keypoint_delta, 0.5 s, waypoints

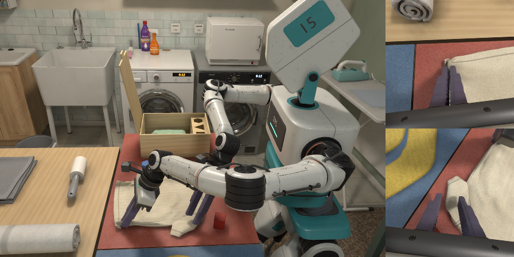R 26 716 686, -37 88 -29, -48 9 88, 36. L -193 750 688, -46 88 -9, -19 0 98, 4. Base. Camera 773, 2 50 87, 100 -3 0

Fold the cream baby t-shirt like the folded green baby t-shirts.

R493512499502500499499499498 L500500500501500495499500504
